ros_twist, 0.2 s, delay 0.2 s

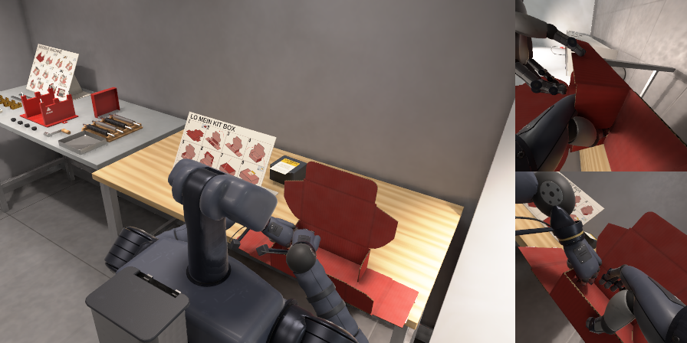R 486 20 884, 38 15 -91, 85 33 41, 66, tips 15 6 125, 21 88 126, 4 87 125, -12 88 122, -28 90 109. L 573 97 820, 65 -5 -76, 7 100 0, 0, tips 15 -42 124, 21 -55 125, 4 -54 125, -13 -53 121, -28 -52 110. Base. Camera -378 -363 1696, 74 46 -50, 54 -84 2

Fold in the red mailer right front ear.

right_twist: {linear: {x: -0.024, y: -0.038, z: -0.002}, angular: {x: 0.03, y: -0.01, z: 0.71}}
right_gripper: {position: 0.065}
right_thumb: {thumb_x: 0.000, thumb_y: 0.000, thumb_z: 0.000}
right_index: {index_x: 0.000, index_y: 0.000, index_z: 0.000}
right_middle: {middle_x: 0.000, middle_y: 0.000, middle_z: 0.000}
right_ring: {ring_x: 0.000, ring_y: 0.000, ring_z: 0.000}
right_little: {little_x: 0.000, little_y: 0.000, little_z: 0.000}
left_twist: {linear: {x: 0.000, y: 0.000, z: 0.000}, angular: {x: 0.00, y: 0.00, z: 0.00}}
left_gripper: {position: 0.000}
left_thumb: {thumb_x: 0.000, thumb_y: 0.000, thumb_z: 0.000}
left_index: {index_x: 0.000, index_y: 0.000, index_z: 0.000}
left_middle: {middle_x: 0.000, middle_y: 0.000, middle_z: 0.000}
left_ring: {ring_x: 0.000, ring_y: 0.000, ring_z: 0.000}
left_little: {little_x: 0.000, little_y: 0.000, little_z: 0.000}
cmd_vel: {linear: {x: 0.000, y: 0.000}, angular: {z: 0.00}}
